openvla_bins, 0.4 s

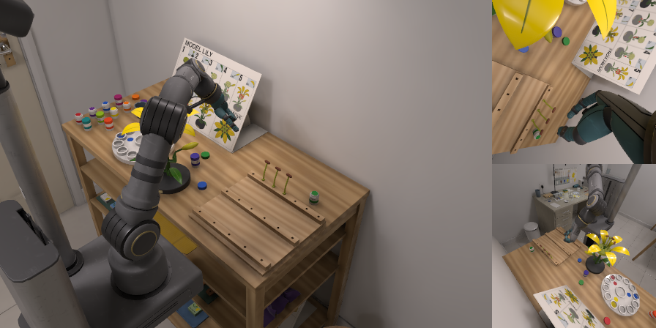R -28 -110 1347, 65 76 4, 8 -12 99, 6, tips 18 24 105, 18 57 106, 5 28 64. Base. Camera 1022, 0 -77 -64

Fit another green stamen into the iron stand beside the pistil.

198 166 146 122 190 168 18 128 128 128 128 128 128 128 128 128 128 128 128
